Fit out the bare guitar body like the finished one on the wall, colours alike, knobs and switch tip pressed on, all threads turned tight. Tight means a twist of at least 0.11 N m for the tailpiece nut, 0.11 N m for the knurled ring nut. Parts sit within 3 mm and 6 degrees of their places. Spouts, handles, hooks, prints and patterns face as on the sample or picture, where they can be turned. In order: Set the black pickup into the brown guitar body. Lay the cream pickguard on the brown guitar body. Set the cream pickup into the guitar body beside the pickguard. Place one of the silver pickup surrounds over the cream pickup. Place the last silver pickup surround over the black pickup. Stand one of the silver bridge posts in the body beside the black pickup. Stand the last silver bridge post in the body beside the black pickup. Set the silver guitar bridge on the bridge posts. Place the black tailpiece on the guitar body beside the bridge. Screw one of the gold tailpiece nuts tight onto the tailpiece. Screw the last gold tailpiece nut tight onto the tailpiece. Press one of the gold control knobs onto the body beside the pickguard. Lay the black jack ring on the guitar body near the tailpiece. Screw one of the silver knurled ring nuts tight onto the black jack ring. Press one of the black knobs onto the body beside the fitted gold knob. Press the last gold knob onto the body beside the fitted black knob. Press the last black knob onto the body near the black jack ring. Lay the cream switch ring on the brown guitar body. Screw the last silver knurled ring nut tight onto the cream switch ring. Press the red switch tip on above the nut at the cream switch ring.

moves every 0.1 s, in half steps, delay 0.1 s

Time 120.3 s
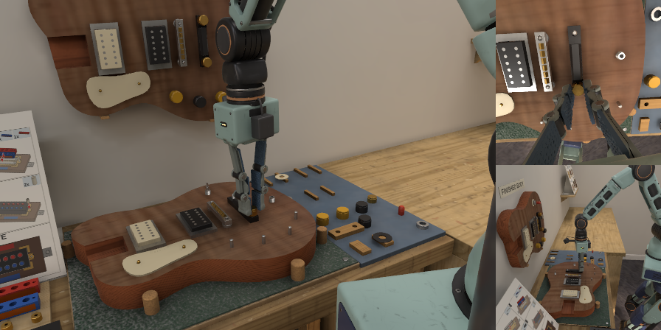C521 R499581413501600500584500555018e533451358

R500502500502602499500
R500502500502600499500
R500502500500602500500
R500502500500604500500
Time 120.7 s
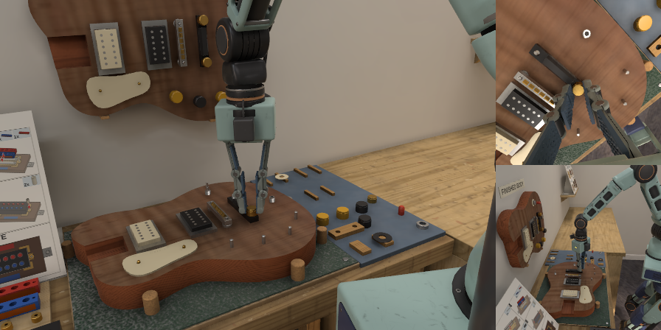C521 R499581413501600500598499481018e529452355

R500502500500604500500
R500502500500602500500
R500502500502600499500
R500502500502602499500
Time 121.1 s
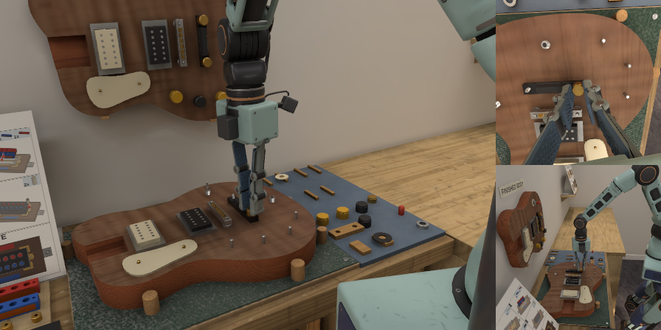C521 R499581413501600500555499417018e524453352

R500502500500602500500
R500502500500602500500
R500502500502600499500e468512478
R500502500502604499500
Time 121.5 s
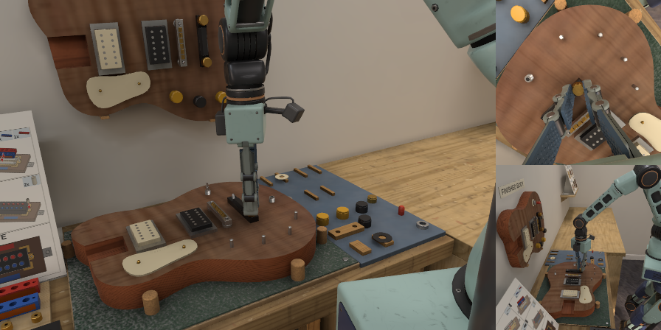C521 R499581413501600500482500402018e518454349

R500502500502594499500
R500500500500560500500
R500500500500520500500
hold
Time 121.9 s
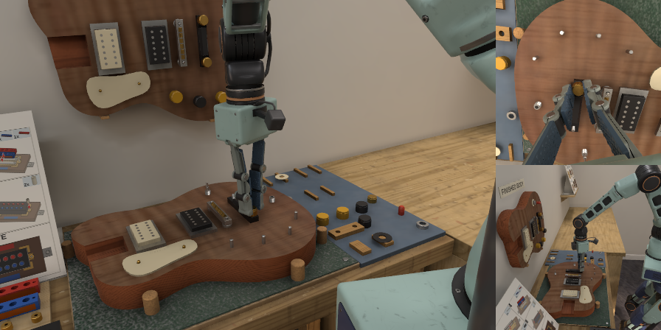C521 R499581413501600500433500426018e513457345

hold
R500500500500500500510
R500500500500500500508
hold
hold
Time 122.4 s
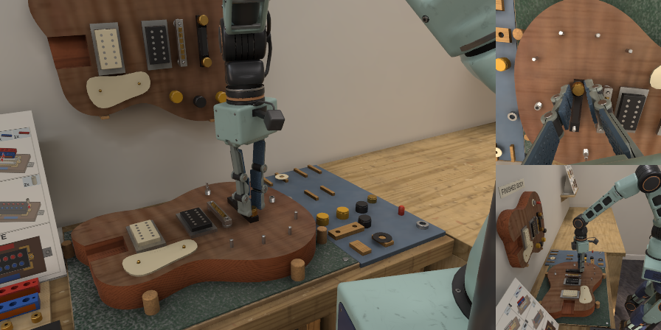C521 R499581413501600500432500427026e513457345

R500500500500476500500
R500500500500434500500
R500500500500408500500
R500500500500400500500
